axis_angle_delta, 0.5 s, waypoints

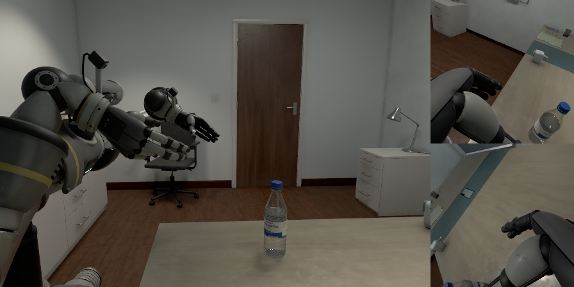R 566 -325 387, 67 68 -30, 54 -73 -42, 81, tips 13 -11 103, 20 89 104, 5 90 105, -9 34 55, -18 33 51. L 636 76 328, 48 -63 -61, -74 -66 11, 81, tips 13 10 103, 18 -89 104, 3 -89 105, -11 -90 102, -24 -88 86. Camera 625 -847 466, 4 98 -17, 100 -5 0

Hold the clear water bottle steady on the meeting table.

right position: 9.9 4.7 -7.1; rotation: -0.73 -0.03 0.68 28.0; thumb: 0.0 0.0 0.0; index: 0.0 0.0 0.0; ring: 0.1 0.0 0.0; little: 0.0 0.0 0.0
left position: 6.5 -2.7 -6.4; rotation: -0.50 -0.24 -0.83 15.8
